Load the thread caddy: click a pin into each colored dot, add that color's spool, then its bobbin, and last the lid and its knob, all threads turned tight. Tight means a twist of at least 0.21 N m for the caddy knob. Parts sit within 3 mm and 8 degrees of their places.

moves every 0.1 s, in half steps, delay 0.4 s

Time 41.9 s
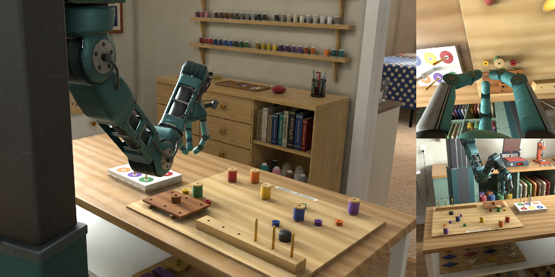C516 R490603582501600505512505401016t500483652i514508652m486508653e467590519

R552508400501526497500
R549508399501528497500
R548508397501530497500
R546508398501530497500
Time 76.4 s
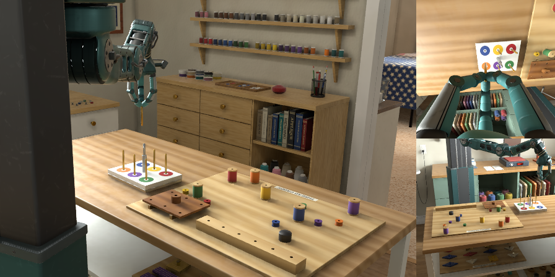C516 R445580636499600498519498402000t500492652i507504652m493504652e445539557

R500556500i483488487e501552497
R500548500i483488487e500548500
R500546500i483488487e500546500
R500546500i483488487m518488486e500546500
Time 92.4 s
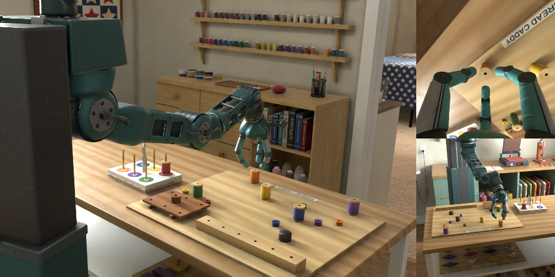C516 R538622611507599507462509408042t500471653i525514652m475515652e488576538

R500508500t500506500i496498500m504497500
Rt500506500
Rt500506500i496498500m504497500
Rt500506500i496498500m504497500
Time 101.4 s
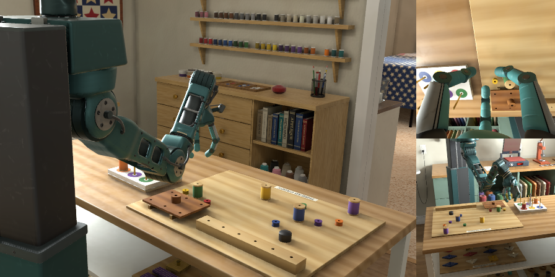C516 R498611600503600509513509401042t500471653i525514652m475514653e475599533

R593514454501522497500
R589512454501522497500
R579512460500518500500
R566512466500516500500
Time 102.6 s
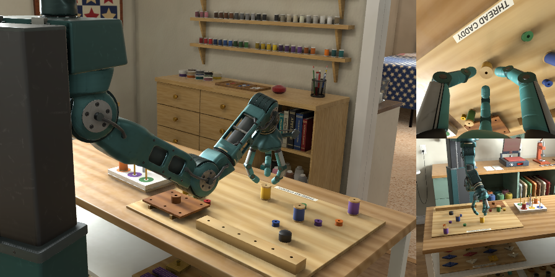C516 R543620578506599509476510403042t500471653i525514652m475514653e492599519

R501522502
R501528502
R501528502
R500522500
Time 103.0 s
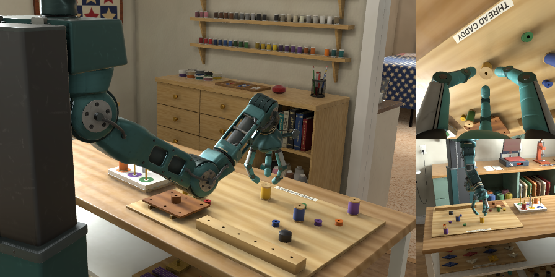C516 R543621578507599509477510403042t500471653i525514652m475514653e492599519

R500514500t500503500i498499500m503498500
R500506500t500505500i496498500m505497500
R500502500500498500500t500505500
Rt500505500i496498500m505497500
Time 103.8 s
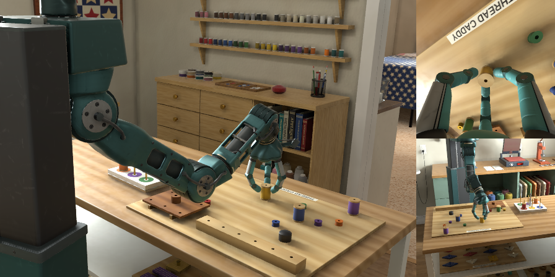C516 R543628579507599508477510403032t500476653i522512652m480512653e491601518

R500492500t500507496i489494495m511494494
R500482500t500510494i485491492m516491491
R500474500t500510495i486492493m515492492
R500470500t500509496m514492493
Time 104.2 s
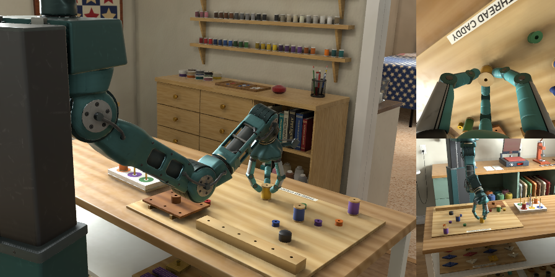C516 R543627579507599508477510403027t500479653i520512653m481511653e491601518

R499470498
R500480500
hold
hold
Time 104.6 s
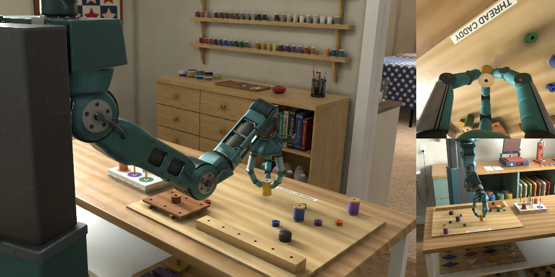C516 R543623579507599509477510403025t500480651i519511652m483510652e492599519

hold
R483492510498492501500
R462484523498484501500
R443482539500476500500
R428486545500468500500
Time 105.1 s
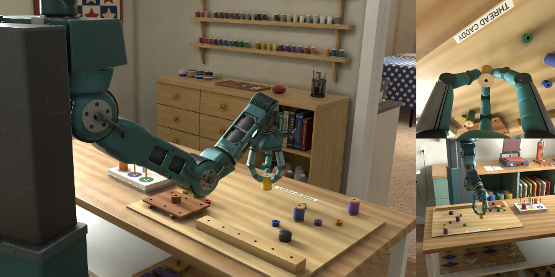C516 R543620579507599509477510403025t500480651i519511652m482510652e493598519

R422486550500464500500
R418484552498464501500
R417482550498462501500
R416480548500462500500
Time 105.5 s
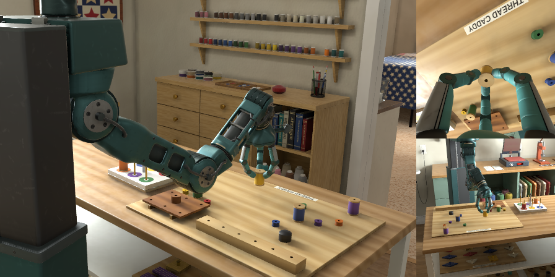C516 R534617585505599509491509401025t500480651i519511652m482510652e489597524

R416480546500464500500
R416478546500464500500i485493493m514493493
R417476546500464500500i485493493m515493493
R415476545500464500500i485493493m515493493
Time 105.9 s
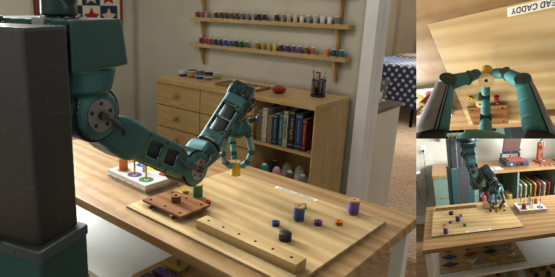C516 R517614595503600509518508402025t500480651i519511652m482510652e484595531

R415478545500464500500i485493493m515493493
R414478543500462500500i485493493m515493493
R414480543500462500500i485493493m515494493
R411480542500464500500i485493493m515494493
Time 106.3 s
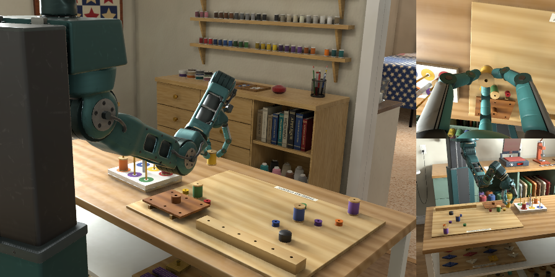C516 R498609606501600509544508411025t500480651i519511652m483510652e477590539

R411484540500464500500i485493493m515494493
R412486539500464500500i485493493m515494493
R423494534500468500500t500508497i485493493m515494493
R436500529500474500500i485493493m515494493
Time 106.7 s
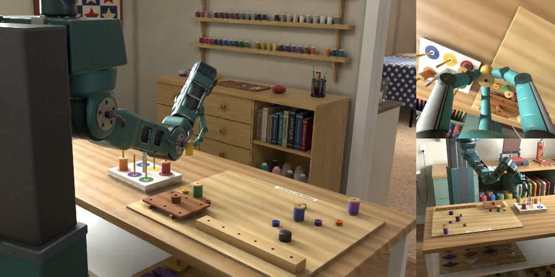C516 R480605615499600509567507426025t500480651i519511652m482510652e469582546

R453508521501482502500i485493493m515494493
R467510515501488502500i485493493m515494493
R483508506500494500500i485493493m515494493
R495502502i485493493m515494493
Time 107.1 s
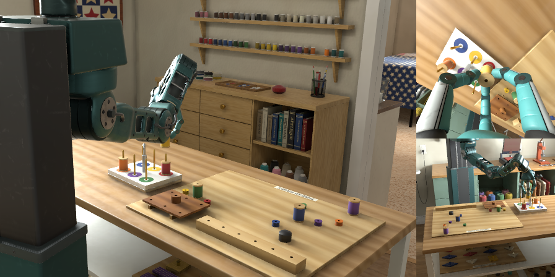C516 R462603623498600508583506445025t500480652i519511652m483510652e461574552

Ri485494493m515494493
Ri485494493m515494493
Ri485494493m515494493
Ri485494493m515494493
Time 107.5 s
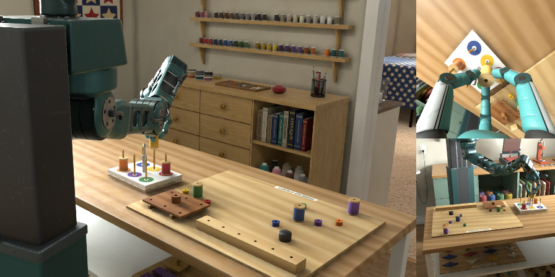C516 R456604626497600507588506452025t500480652i519511652m483510652e459572553

R502504499i485494493m515494493
R502512499i485494493m515494493
R502516499i485494493m515494493
R499514498i485494493m515494493
R499510498i485494493m515495493
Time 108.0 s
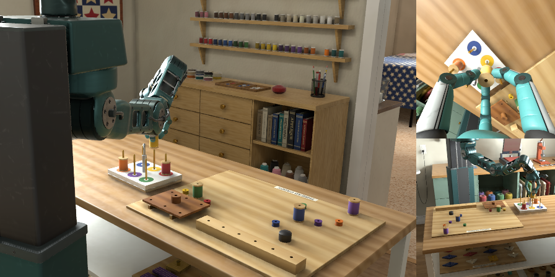C516 R456605626497600508587506452025t500480652i519511652m483510652e459572553

Ri485494493m515495493
Ri485494493m515495493
R500500500i485494493m515495493
Ri485494493m515495493
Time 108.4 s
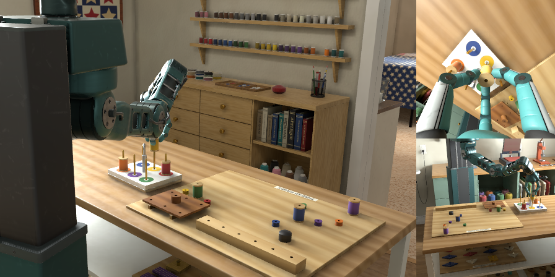C516 R456608626497600508587507452025t500480652i519511652m483510652e459574552

R500508500i485494493m515495493
R500522500i485494493m515495493
R500536500i484494493m515495493
R500546500i484494493m515495494
R500550500i484494493m515495494
R500544500i484494492m515495493
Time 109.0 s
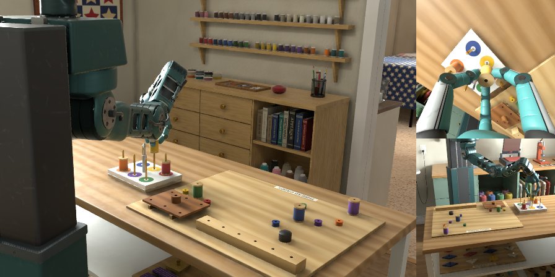C516 R456610626497600508587506452025t500480652i519511652m482510652e459575552

R502536499i484494493m516495493
R502526499i484494493m516495493
R500516500500498500500t500504498i492497497m508497497
R500506500t500501500i500500501m500500501
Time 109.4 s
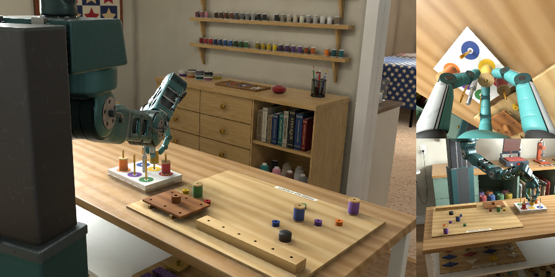C516 R456620626497600507587506452025t500480652i519511652m482510652e458580551

Rt500499500i501500500m499501500
Rt500498500i501501500m498501500
Rt500498500i501501499m498501499
Rt500497500i502501500m498501500
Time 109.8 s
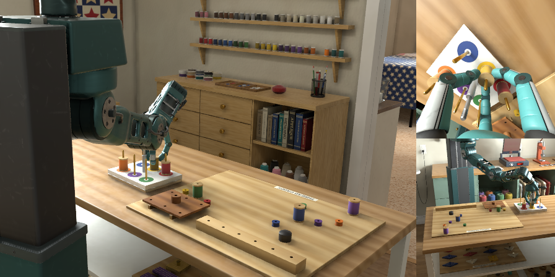C516 R456623626497600507588507453026t500480652i520511652m482510653e458581550

Rt500497500i503502500m498501500
Ri502501500m497502500
R500486500t500498500i501500500
R500462500
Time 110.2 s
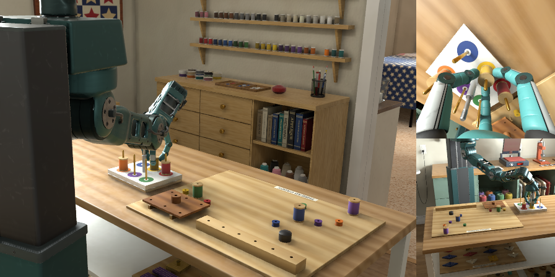C516 R456624626497600507588506453031t500477652i521512652m480512652e458581550

R500432500t500499500
R502410499500502500500
R513408485500512500500t500497500i502501500m498501500
R532424464500524500500
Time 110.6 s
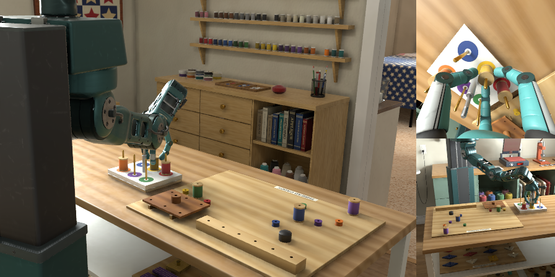C516 R456620626497600507588506453036t500474652i523513652m477513652e458580551

R546456447501532502500m498501500
R554492439499536503500
R555518436498538501500
R555528436500538500500
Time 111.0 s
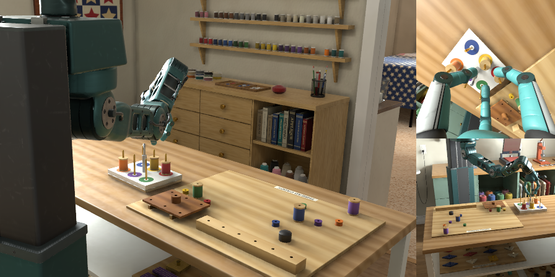C516 R459602622498600508583507445040t500472652i524514652m476514652e460577551

R552530435500538500500
R550530436498538501500
R548532437498538501500
R547532438500536500500
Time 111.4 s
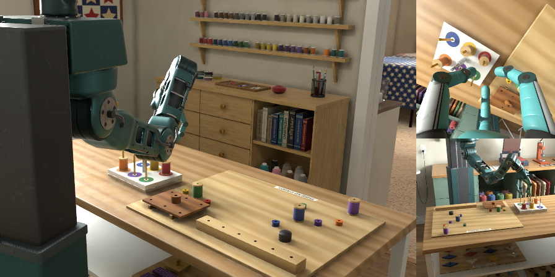C516 R471604609499600510565508424041t500471652i525514652m475514652e466591543

R546530440500536500500
R544530441500536500500
R541530444500534500500
R534528450500530500500
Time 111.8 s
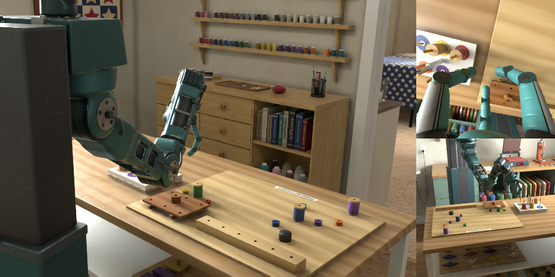C516 R481610595501600510541509409041t500471652i525514652m475514652e469603533

R527526462500524500500
R517524475500518500500
R511518486500510500500
R504508494500504500500
